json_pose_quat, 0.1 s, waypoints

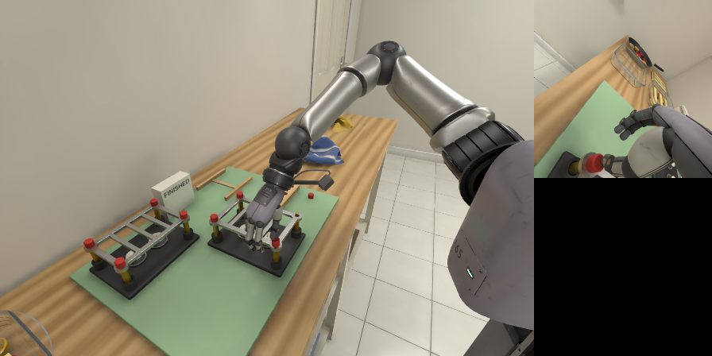R 434 -56 118, 0 1 -100, 47 88 1, 30, tips 12 18 104, 20 61 105, 6 61 106, -8 34 55. Base. Camera 329 312 497, 22 -83 -51, -97 -25 -2
{"arm": {"position": [0.434, -0.056, 0.118], "rotation": [0.000, -0.243, -0.970, -0.003], "gripper": 0.030, "thumb": [0.012, 0.018, 0.104], "index": [0.020, 0.061, 0.105], "middle": [0.006, 0.061, 0.106], "ring": [-0.008, 0.034, 0.055]}, "base": [0.000, 0.000, 0.000]}

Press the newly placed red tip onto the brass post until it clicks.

{"arm": {"position": [0.433, -0.057, 0.102], "rotation": [0.000, -0.245, -0.970, -0.004], "gripper": 0.031, "index": [0.020, 0.061, 0.106], "middle": [0.006, 0.061, 0.105], "ring": [-0.008, 0.033, 0.056]}}
